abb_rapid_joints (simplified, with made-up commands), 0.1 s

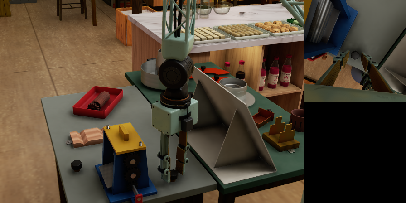R joints 43 41 138 -3 1 -152, 399 -350 41, -1 0 -100, -93 -37 0, 52. Torso joints 160. Base. Camera 811 558 756, -31 -85 -43, -94 34 1
MoveAbsJ [43.5,41.1,138.3,-3.4,1.0,-151.6], v10, fine, tool0;
g_MoveTo 52.2;
Set_torso [160.1];
Set_base [0.0,0.0,0.0];

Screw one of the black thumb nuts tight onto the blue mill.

MoveAbsJ [43.4,41.3,138.5,-4.2,0.5,-150.6], v40, fine, tool0;
